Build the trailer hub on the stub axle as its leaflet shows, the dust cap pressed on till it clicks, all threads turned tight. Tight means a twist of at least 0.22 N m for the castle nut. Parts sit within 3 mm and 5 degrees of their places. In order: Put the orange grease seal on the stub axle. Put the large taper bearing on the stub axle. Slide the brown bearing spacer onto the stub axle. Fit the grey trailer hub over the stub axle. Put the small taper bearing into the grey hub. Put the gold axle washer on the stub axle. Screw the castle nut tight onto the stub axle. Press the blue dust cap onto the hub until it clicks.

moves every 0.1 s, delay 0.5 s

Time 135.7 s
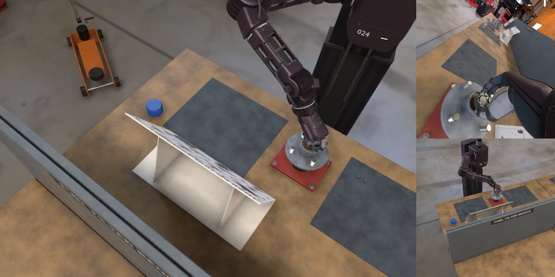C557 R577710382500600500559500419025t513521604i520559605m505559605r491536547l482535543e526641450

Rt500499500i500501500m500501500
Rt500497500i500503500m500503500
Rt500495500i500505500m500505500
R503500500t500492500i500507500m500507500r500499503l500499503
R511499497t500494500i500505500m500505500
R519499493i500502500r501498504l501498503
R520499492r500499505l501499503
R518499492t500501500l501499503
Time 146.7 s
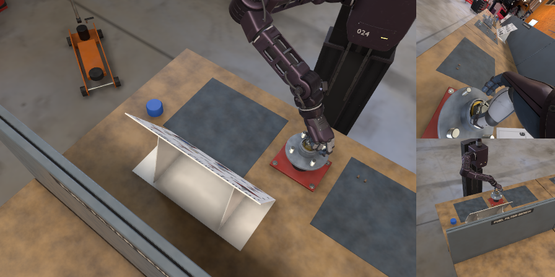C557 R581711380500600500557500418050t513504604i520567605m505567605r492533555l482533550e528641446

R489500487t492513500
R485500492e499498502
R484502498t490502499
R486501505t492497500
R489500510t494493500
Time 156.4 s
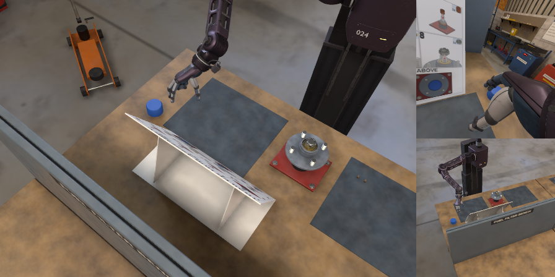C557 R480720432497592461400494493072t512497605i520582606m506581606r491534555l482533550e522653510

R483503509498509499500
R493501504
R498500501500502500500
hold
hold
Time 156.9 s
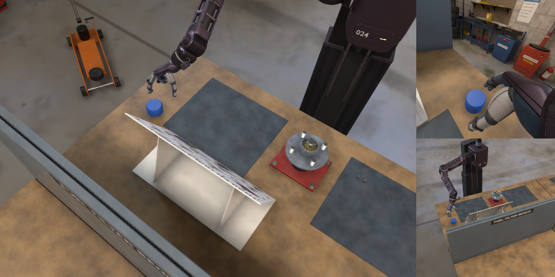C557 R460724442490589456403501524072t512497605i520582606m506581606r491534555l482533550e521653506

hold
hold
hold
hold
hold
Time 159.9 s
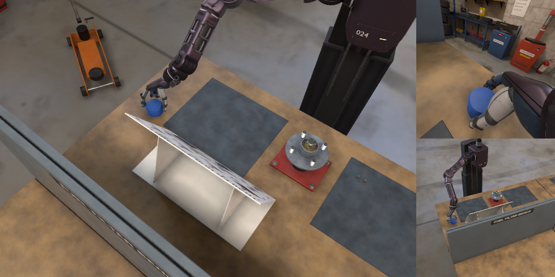C557 R453738438488589456405502530065t513501605i520578606m506578606r491534555l482533550e519660490

Rt500499500i500496500m500500499
hold
Ri500501500m500499500
Rt501520499i500494500m499491499r500500499l500500499
Rt503539492i499484498m499482496r500500497l500500498
Rt504549484i498475496m499475493
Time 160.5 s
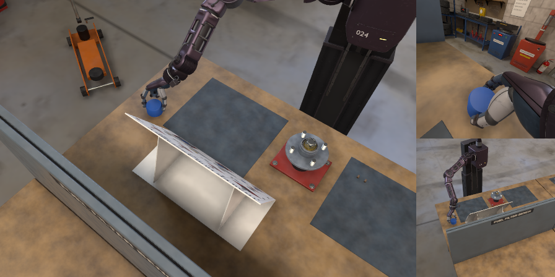C557 R453738438488589456405502530055t513505605i520573606m506573606r491534555l482533550e519660490

Rl501500498
Rt504547482i498474494m500473491r500500498l501501498
Rr500500498
Rt503547482r500500498l500500498
hold
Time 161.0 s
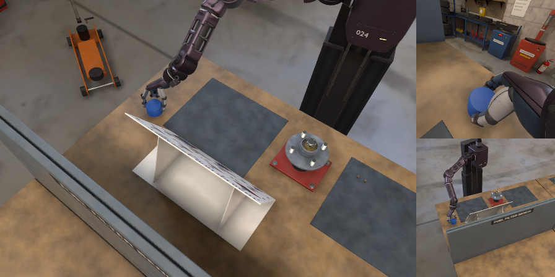C557 R453738438488589456405502530052t513507605i520571606m505572605r491534554l482533548e519660490

R501498500i498475495m499474492r500500498l500500498
R501495500
R501489500
R502478499t505548482r500501498l500501499
R503466499
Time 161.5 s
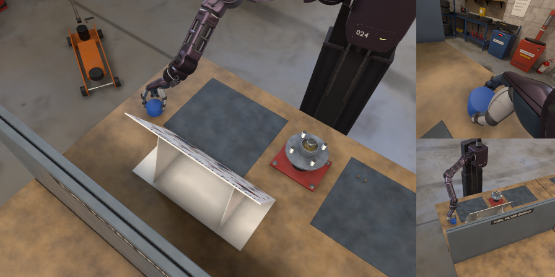C557 R453738438488589456405502530051t513507605i520570605m505571605r491534551l482534546e519660490

R507454497
R513446495500499500500
R521446491500498500500
R529451488500495500500
R534462485500489500500
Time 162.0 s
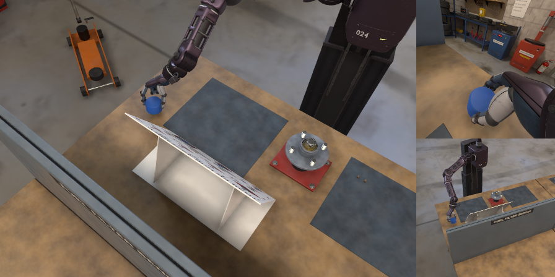C557 R453733437488589456405502530051t512507605i521570605m504571605r492534548l482534544e519659492

R538471483500483500500
R543480480500480500500
R549486477500479500500
R554492475500480499500
R555496475500480499500
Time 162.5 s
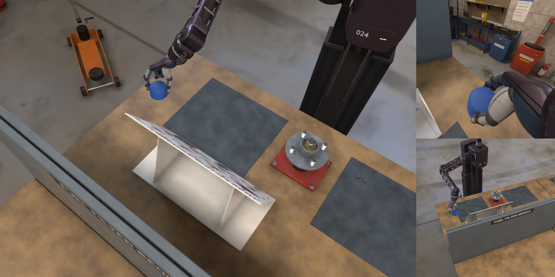C557 R462709434489589456404501526051t512507605i521570605m504571605r492535548l482535543e520652504

R555499475500481499500
R556500474500481500500
R556499474500481500500
R556499474500481500500
R556499475500481499500
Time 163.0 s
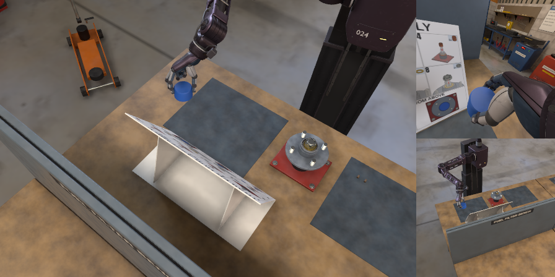C557 R484701424503589455400501495051t512507605i521570605m504571605r492535548l482535543e522651510

R556499474500481499500
R555499475500481499500
R556499474500481500500
R556499474500481500500
R555499474500481500500
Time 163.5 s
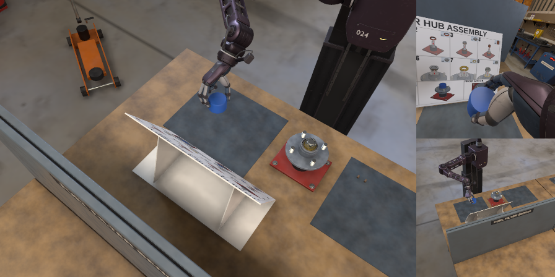C557 R511701412517589458407501464051t512507605i521570605m504571605r492535548l482535543e521651507

R556499475500481499500i496475494m501474492r500501499l500500499
R555499475500482499500
R556499475500482500500e501485453
R555499475500482500500
R552498476500482500500e506483453
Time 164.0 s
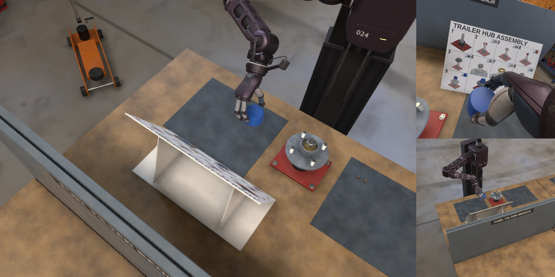C557 R538701400529589466422501437051t512507605i521570605m504571605r492535548l482535543e519653494

R548500479500484500500e509496459
R534498485499488500500e509496470
R522499491500493500500
R509499496500497500500
R504499499
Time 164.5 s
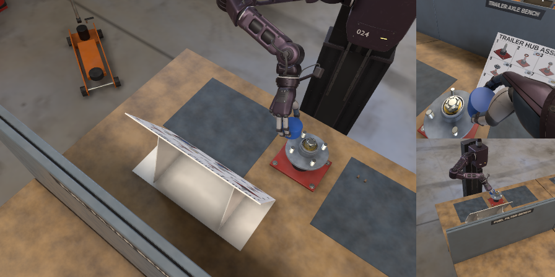C557 R564700388538589477445502417051t512507605i519570605m505571605r492536547l481535542e519650473

hold
hold
hold
hold
hold
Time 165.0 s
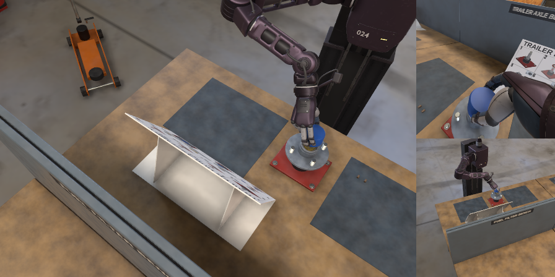C557 R576700382541589483458502409051t513507605i519570605m505571605r492536547l481535542e522648459

R501505499
R502509499
R502512499
R502513500
R501514500
R501514500
R501512500
R501511500
R501510500
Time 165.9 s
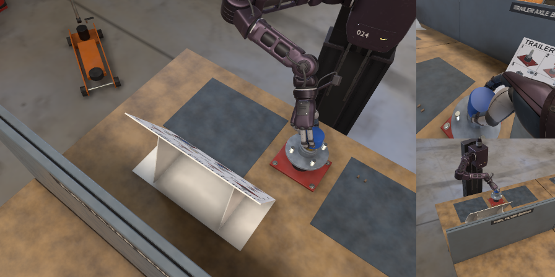C557 R576703382541589482458502409051t513507605i519570605m505571605r492536547l481535542e522650459

R502509501
R502509501t503549482i498475495m500475493r500501500
hold
hold
hold
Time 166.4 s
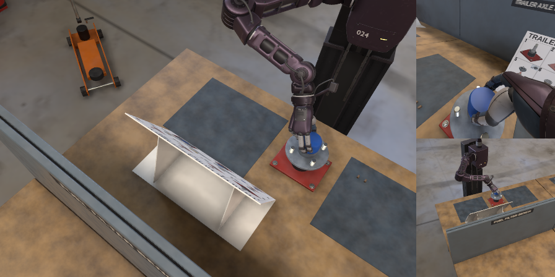C557 R576710382541589482458502409051t513507605i519570605m505571605r492536547l481535542e522654458

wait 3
R502504500
R502501500
R502498500t501548482
R502496501
R502496501
hold
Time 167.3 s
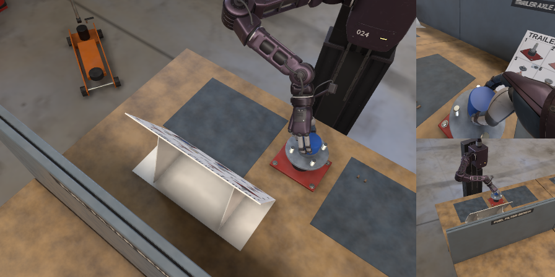C557 R576710382541589482458501409051t514507605i519570605m506571605r492536547l481535542e522655458

hold
hold
Rt503537490i499480497m500480495
Rt501513499i500493500m500493499
Rt500499500i500501500m500501500
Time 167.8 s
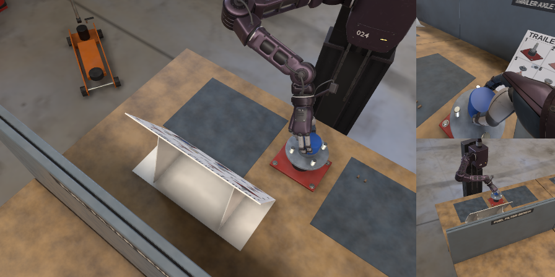C557 R577710382541589483458502409051t511507604i519571605m506571605r492536547l481535542e522655458

Rt500497500i499503500m500503500
Rt500496499i499505500m500505500
R501499501t501486499i500513500m500515500r500498502l501498502
Rt502490500m500511500r500499503l501499504
Rt502496500i501504500m500503500r500498506l500499503
Rt501503501i501497500m500496500r500499504l500500505
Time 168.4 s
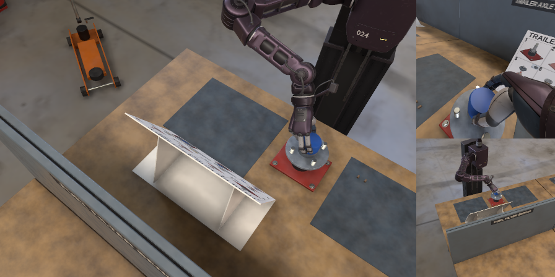C557 R577709382541589482458502409055t511505604i519572605m506573605r492536547l481535542e522654458

Rr500500502
Rt500502500r500500502
hold
Rr500499502l500500501
Rr500500502
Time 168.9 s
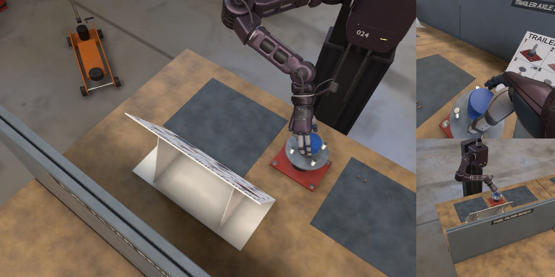C557 R576709382541589482458502409076t512495604i519583606m506584605r492534551l482533546e522654459

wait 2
R501492500
R501482500e499486501
R501468500
R502458500
R502453501
R501453501
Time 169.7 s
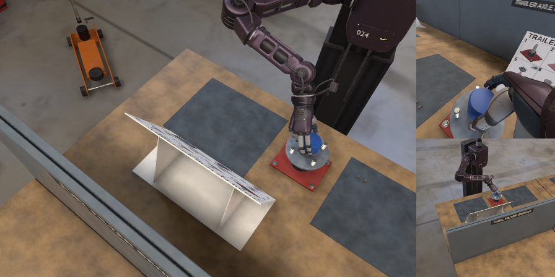C557 R576709382541589482458502409071t512498604i520581606m506581606r492534555l482533550e522654459

R501460500
R501470500e501481504
R502483500
hold
hold
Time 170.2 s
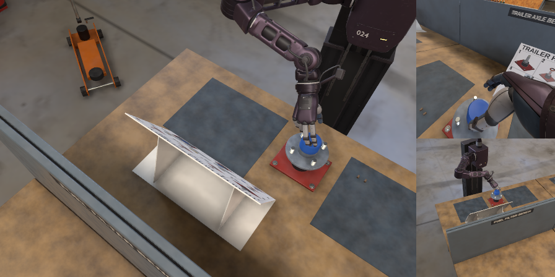C557 R577694382541589482458501409071t512498604i520581606m506581606r492534556l482533550e522645460

hold
hold
hold
R501499500
hold
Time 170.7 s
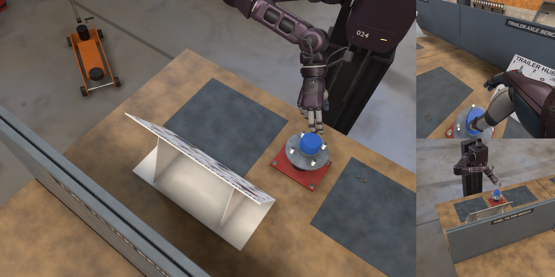C557 R577682382541589482458502409071t512498604i520581606m506581606r492534556l482533550e522638461

hold
hold
hold
hold
hold
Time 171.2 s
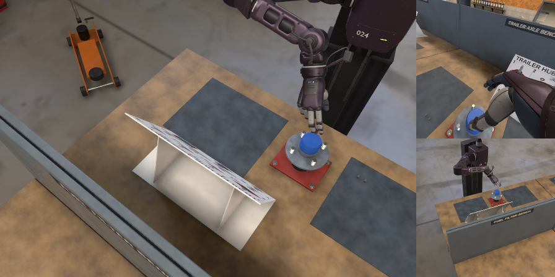C557 R577682382541589482458502409071t512498604i520581606m506581606r492534556l482533550e522638461

hold
hold
hold
hold
hold
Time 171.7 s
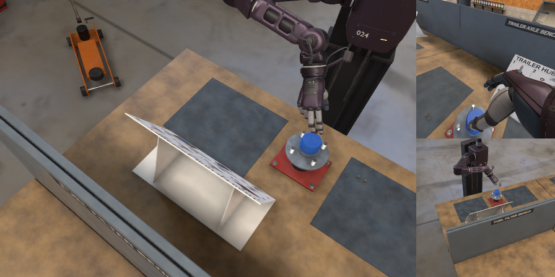C557 R576681382541589482458502409071t512498604i520581606m506581606r492534556l482533550e522638461

done
